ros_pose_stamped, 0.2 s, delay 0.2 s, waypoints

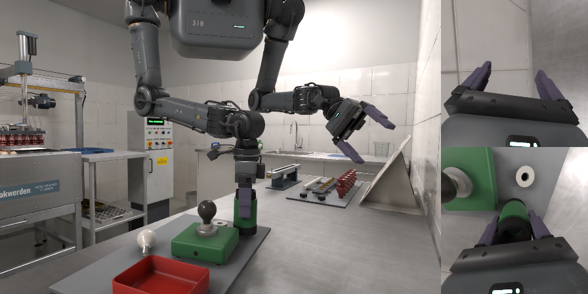R 326 26 83, 0 0 -100, -95 32 0, 58. L 415 301 254, 81 11 -58, -54 -26 -80, 94. Base. Camera 957 -158 282, -98 18 -7, 18 98 1
right_pose: {position: {x: 0.3257, y: 0.0263, z: 0.0831}, orientation: {x: 0.585, y: -0.811, z: -0.001, w: 0.001}}
right_gripper: {position: 0.0579}
left_pose: {position: {x: 0.4149, y: 0.3010, z: 0.2536}, orientation: {x: -0.721, y: 0.520, z: -0.330, w: 0.317}}
left_gripper: {position: 0.0940}
base: {forward: 0.0000, left: 0.0000, turn_left: 0.000}

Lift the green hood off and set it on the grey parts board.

right_pose: {position: {x: 0.3262, y: 0.0254, z: 0.0671}, orientation: {x: 0.564, y: -0.826, z: -0.001, w: 0.002}}
right_gripper: {position: 0.0480}
left_pose: {position: {x: 0.4147, y: 0.3011, z: 0.2530}, orientation: {x: -0.721, y: 0.520, z: -0.330, w: 0.317}}
base: {forward: -0.0001, left: -0.0001, turn_left: 0.000}
